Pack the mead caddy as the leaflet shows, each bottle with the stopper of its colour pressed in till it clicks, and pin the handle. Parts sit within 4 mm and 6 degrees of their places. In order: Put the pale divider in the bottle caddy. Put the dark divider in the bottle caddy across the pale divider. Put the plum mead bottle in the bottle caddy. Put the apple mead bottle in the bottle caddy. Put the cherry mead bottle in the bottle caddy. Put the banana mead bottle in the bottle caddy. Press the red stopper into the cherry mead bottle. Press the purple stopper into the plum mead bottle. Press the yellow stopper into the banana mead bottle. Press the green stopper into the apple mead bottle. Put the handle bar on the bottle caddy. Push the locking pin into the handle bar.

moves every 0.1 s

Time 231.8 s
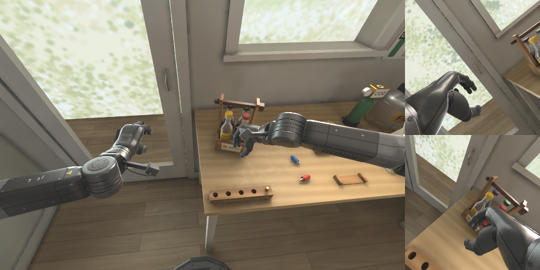C546 R536621349483599498474497597032t515524624i524570626m506570625r490541566l479539559e622566290 L453609349503581559496559419036t515479624i524428626m506428625r490460566l479461559e379576271 E495546

hold
hold
L500500500
hold
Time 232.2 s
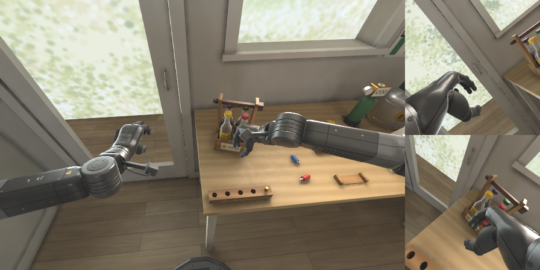C546 R534621348482598498474498597032t515524624i524570626m506570625r490541566l479539559e618566289 L451609349503581559496559419036t515479624i524428626m506428625r490460566l479461559e375575269 E495546

hold
hold
hold
hold
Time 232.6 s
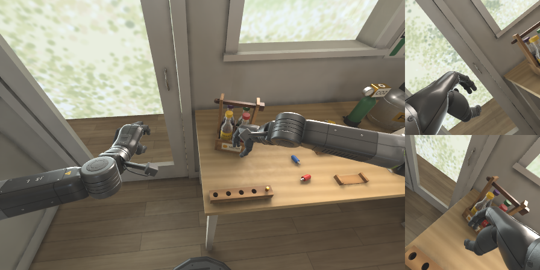C546 R535621349483598498474497597032t515524624i524570626m506570625r490541566l479539559e620566290 L451609349503581559497559419036t515479624i524428626m506428625r490460566l479461559e376575269 E495546

hold
hold
Rt500497501i500504501m500498499
Rt500488502i498514502m499486490
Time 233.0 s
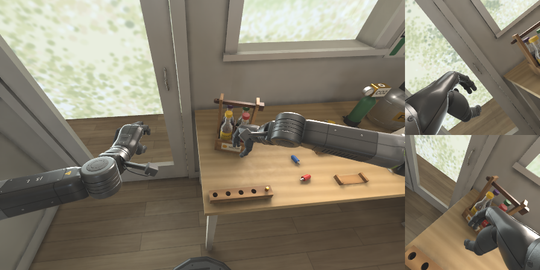C546 R534621349482598498474497597033t515523625i524571626m506570625r490541566l479539559e619566290 L451609349503581559497559419036t515479624i524428626m506428625r490460566l479461559e376575269 E495546

Rt500476501i495525501m499478474
Rt500472499i494526498m500478458
Rt500476497i494520496m501489464
Ri496510497m500499481
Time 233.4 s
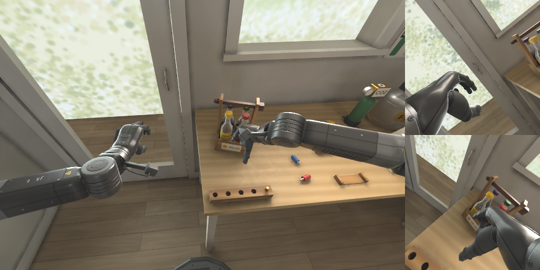C546 R534621349483598498474497597065t515493625i517601625m506544583r490541566l479539559e619566290 L451609349503581559497559419036t515479624i524428626m506428625r490460566l479461559e376575269 E495546

Rm500500492
hold
R501499498t500501500i499499500
R512506490501496498500t500507502i499493502
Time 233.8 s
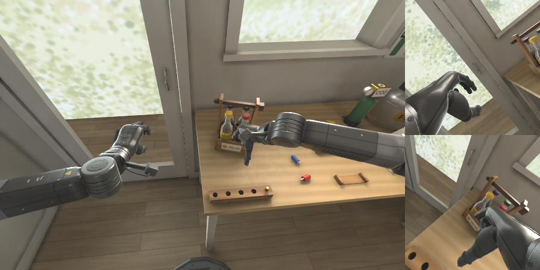C546 R535621348483598498474497597071t515488623i515605624m506544575r490541566l479539559e620566289 L451609349503581559497559419036t515479624i524428626m506428625r490460566l479461559e376575269 E495546

R526515479501491495500t500512501i500488501
R536521471502488494500t500515501i500485501
R538521468502487494500t500511500i500489500
R538522469502487494500t500510500i500489500
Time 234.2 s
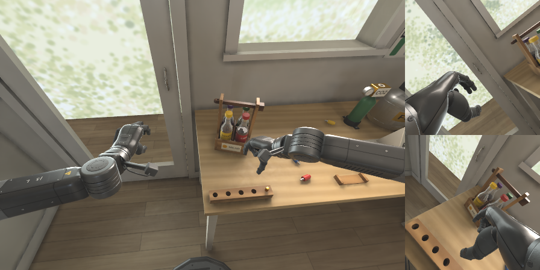C546 R547628339490600498460498592048t515504625i515589625m506544575r490541566l479539559e628565277 L451609349503581559497559419036t515479624i524428626m506428625r490460566l479461559e376575269 E495546

R537522470502488493500t500512500i500488500
R532524474501490494500t500512500i500489500
R526526479501491495500t500510500i500488500
R516524487501494497500t500509500i500490500
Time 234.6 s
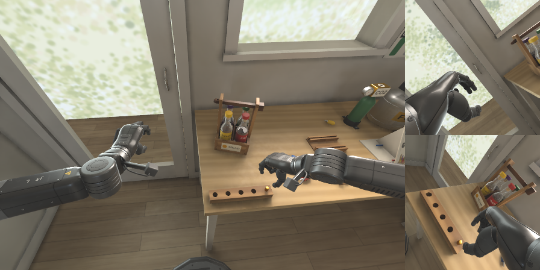C546 R561639328499600500446500584027t515517625i515575626m506544574r490541566l479539559e633562264 L451609349503581559497559419036t515479624i524428626m506428625r490460566l479461559e376575269 E495546

R507519494t500509500i500494500
R501510498t500501499i500496499
R499504499t501507498i501490498m500500498r500500499l500500499
Rt500503500i500499500m500500499r500500501l500499500
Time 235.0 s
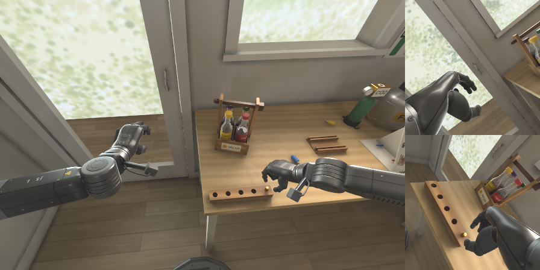C546 R563644327500600500445500583016t515524624i515566625m506544574r490541565l479539559e633563263 L451609349503581559497559419036t515479624i524428626m506428625r490460566l479461559e376575269 E495546

Rt500506499i500496499r500500499l501500500
Rt499498501i499504501m500500501r500500501
Rt500499501
hold
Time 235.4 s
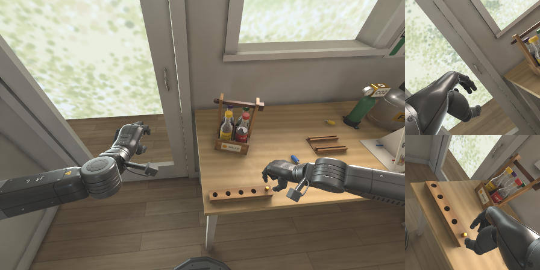C546 R563644327500600500445500583014t515526624i515566625m506544574r490541566l479539559e633563264 L451609349503581559497559419036t515479624i524428626m506428625r490460566l479461559e376575269 E495546

hold
hold
hold
R500499500
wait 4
R498499500
hold
hold
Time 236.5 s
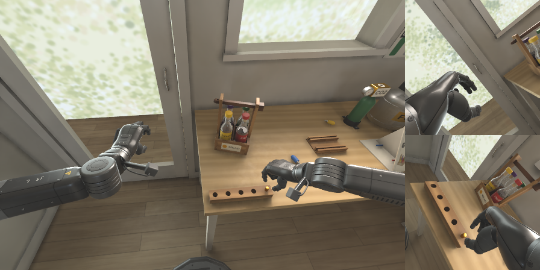C546 R563644327500600500445500583014t515526625i515567626m506544574r490541566l479539559e633563264 L451609349503581559497559419036t515479624i524428626m506428625r490460566l479461559e376575269 E495546

hold
R499510500
R498520500499499500500t500502500i500499500
R498523499t500505499i500496499m500500499r500500499l500500499
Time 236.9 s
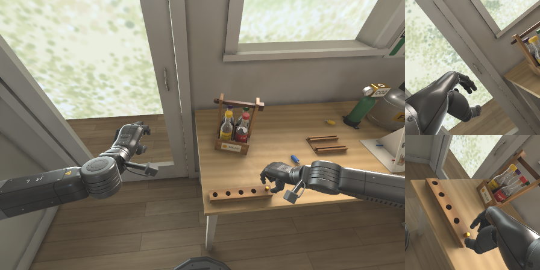C546 R562649327500600499444500583013t515527625i515567626m506544574r490541566l479539559e633565266 L451609349503581559497559419036t515479624i524428626m506428625r490460566l479461559e376575269 E495546

R499517500t500502500i500498500m500500501r500499500l500500501
R499509499i500499500m500500501l500500501
Rt500499500
hold
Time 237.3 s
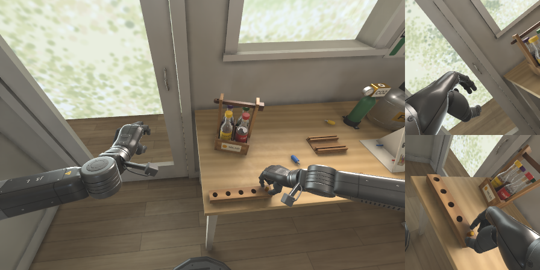C546 R562653327500600499444500583010t515529625i515565625m506543575r490540566l479539560e632567267 L451609349503581559497559419036t515479624i524428626m506428625r490460566l479461559e376575269 E495546

Rt500504500i500497500r500501500
Rt500505500i500495500
Rt500505500i500495500
Rt500505500i501495500
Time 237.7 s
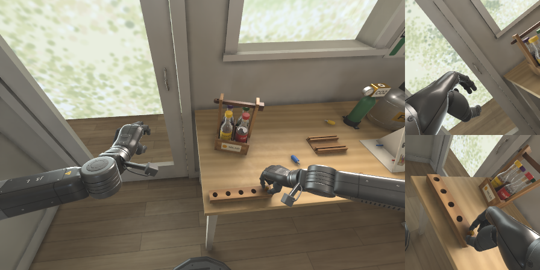C546 R562653327500600499444500583004t515533625i515561626m506544575r490540566l479539560e632567267 L451609349503581559497559419036t515479624i524428626m506428625r490460566l479461559e376575269 E495546

Rt500505500i501495500
Rt500500499i501494500
Rt500503499i500497499m500500499r500500499l500500499
Rm500500497r500500498l500500498
